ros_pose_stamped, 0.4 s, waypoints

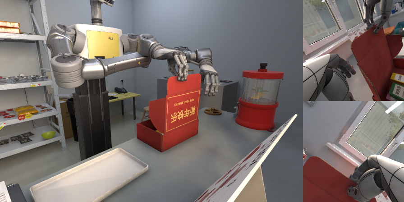R 717 -26 1084, 45 -3 -89, 89 -6 45, 0, tips 17 41 134, 25 56 134, 7 57 134, -12 58 132. L 716 159 1000, 4 -29 -96, -79 58 -21, 69, tips 12 -9 134, 25 -94 135, 6 -94 135, -12 -94 131. Base. Camera 1089 -572 1165, -68 69 -25, 71 70 0
right_pose: {position: {x: 0.7173, y: -0.0262, z: 1.0843}, orientation: {x: 0.711, y: 0.665, z: 0.157, w: 0.170}}
right_gripper: {position: 0.0000}
right_thumb: {thumb_x: 0.0170, thumb_y: 0.0410, thumb_z: 0.1336}
right_index: {index_x: 0.0252, index_y: 0.0559, index_z: 0.1344}
right_middle: {middle_x: 0.0066, middle_y: 0.0567, middle_z: 0.1343}
right_ring: {ring_x: -0.0117, ring_y: 0.0575, ring_z: 0.1315}
left_pose: {position: {x: 0.7164, y: 0.1592, z: 1.0000}, orientation: {x: 0.435, y: -0.889, z: 0.139, w: 0.047}}
left_gripper: {position: 0.0689}
left_thumb: {thumb_x: 0.0117, thumb_y: -0.0086, thumb_z: 0.1339}
left_index: {index_x: 0.0248, index_y: -0.0937, index_z: 0.1354}
left_middle: {middle_x: 0.0063, middle_y: -0.0937, middle_z: 0.1353}
left_ring: {ring_x: -0.0116, ring_y: -0.0943, ring_z: 0.1314}
base: {forward: 0.0000, left: 0.0000, turn_left: 0.000}

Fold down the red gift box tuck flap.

right_pose: {position: {x: 0.7130, y: -0.0270, z: 1.0845}, orientation: {x: 0.705, y: 0.660, z: 0.178, w: 0.191}}
right_thumb: {thumb_x: 0.0196, thumb_y: 0.0637, thumb_z: 0.1243}
right_index: {index_x: 0.0227, index_y: 0.0448, index_z: 0.1292}
right_middle: {middle_x: 0.0057, middle_y: 0.0509, middle_z: 0.1318}
right_ring: {ring_x: -0.0114, ring_y: 0.0519, ring_z: 0.1289}
left_pose: {position: {x: 0.7164, y: 0.1594, z: 1.0003}, orientation: {x: 0.435, y: -0.889, z: 0.139, w: 0.047}}
left_gripper: {position: 0.0687}
left_thumb: {thumb_x: 0.0120, thumb_y: -0.0083, thumb_z: 0.1339}
left_index: {index_x: 0.0247, index_y: -0.0932, index_z: 0.1354}
left_middle: {middle_x: 0.0063, middle_y: -0.0935, middle_z: 0.1353}
left_ring: {ring_x: -0.0116, ring_y: -0.0940, ring_z: 0.1314}
base: {forward: 0.0000, left: 0.0001, turn_left: 0.000}
